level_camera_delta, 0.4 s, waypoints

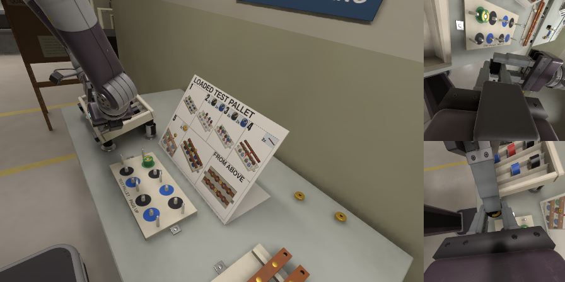R -269 349 539, -41 72 55, 80 0 60, 32. L -280 339 555, 44 68 -58, 41 -73 -55, 23. Base. Camera 514, 7 57 82, 99 -11 0

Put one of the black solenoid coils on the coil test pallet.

R501500500500500500468 L499499500500500500517 B500500500
